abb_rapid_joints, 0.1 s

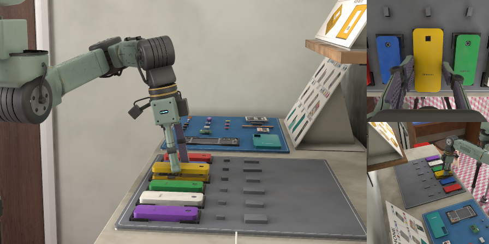R joints -66 100 74 138 -99 -89 -65, 578 -31 50, 19 -2 -98, -14 -99 0, 53. Torso joints 588. Base. Camera 551 -1239 369, 3 98 -19, 100 -3 1
MoveAbsJ [-66.5,100.3,73.5,138.0,-99.0,-88.7,-65.4], vmax, fine, tool0;
g_MoveTo 53.3;
Set_torso [587.8];
Set_base [0.0,0.0,0.0];

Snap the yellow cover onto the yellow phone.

MoveAbsJ [-66.4,100.0,74.2,138.2,-98.4,-88.5,-65.6], vmax, fine, tool0;
g_MoveTo 47.6;
Set_base [0.1,-0.2,0.0];
